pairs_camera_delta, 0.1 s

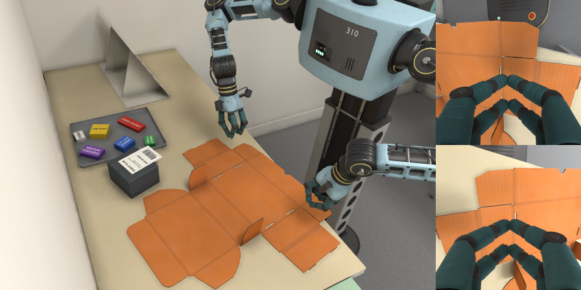R 55 -43 1217, 16 90 40, 58 24 -78, 0, tips 19 -4 130, 19 8 131, -19 7 130, -19 -6 130. L 268 147 1003, -25 54 81, 55 76 -34, 0, tips 18 5 130, 19 -8 131, -19 -6 130, -19 7 131. Base. Camera 858, 3 -76 -65

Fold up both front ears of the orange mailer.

R: position x=+21 y=-1 z=+70 rotation rx=+0.4 ry=+0.3 rz=-0.6 thumb thumb_x=+0 thumb_y=+1 thumb_z=+0 index index_x=+0 index_y=-3 index_z=-2 middle middle_x=+0 middle_y=-2 middle_z=-1 ring ring_x=+0 ring_y=+2 ring_z=-1 | L: position x=+57 y=+30 z=+36 rotation rx=+0.6 ry=+0.6 rz=-0.2 thumb thumb_x=+0 thumb_y=-2 thumb_z=-1 index index_x=+0 index_y=+4 index_z=-2 middle middle_x=+0 middle_y=+2 middle_z=-1 ring ring_x=+0 ring_y=-3 ring_z=-1 | base forward=+0 left=+0 turn_left=+0.0
